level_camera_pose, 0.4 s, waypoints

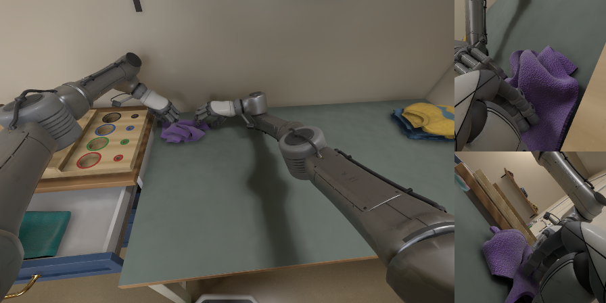R -96 495 635, -62 76 18, -78 -58 -25, 34, tips 14 25 134, 25 76 135, 7 76 135, -11 77 131. L -255 500 658, 11 95 29, -94 1 34, 32, tips 15 -27 134, 25 -75 135, 7 -75 135, -12 -75 131. Base. Head 0 46. Camera 1305, 0 72 69, 100 0 0
R476624409438576518422442475034t500500500i500500500m500500500r500500500 L436625414511595529406501534032t500500500i500500500m500500500r500500500 B500500500 E500500

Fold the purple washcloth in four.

R476624409438576518422442475025t500504501i500497500m500498501r500495500
